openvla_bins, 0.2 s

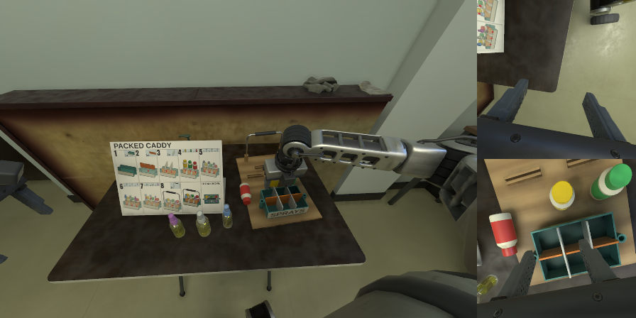R 129 85 535, -2 60 80, 99 -10 9, 60. L -392 130 286, 0 75 66, -1 66 -75, 75. Base. Head -19 41. Camera 527, 0 -75 -66

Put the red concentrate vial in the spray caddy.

97 132 123 152 127 131 140 128 128 128 128 128 128 175 128 128 128 128 128
